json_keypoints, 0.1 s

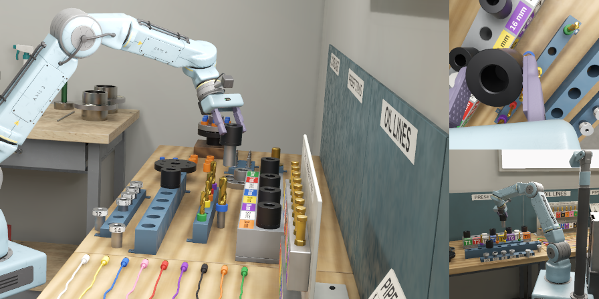R 496 -375 251, -15 -55 -82, -97 24 1, 54. Base. Camera -975 -1392 563, 81 56 -20, 58 -82 6
{"arm": {"points": [514.0, -308.9, 349.8, 531.7, -384.1, 250.9, 460.3, -366.1, 251.8]}, "base": [0.0, 0.0, 0.000]}

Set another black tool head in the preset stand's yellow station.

{"arm": {"points": [539.8, -352.1, 343.5, 554.1, -426.8, 245.3, 492.2, -411.4, 245.3]}, "base": [0.1, 0.0, 0.000]}
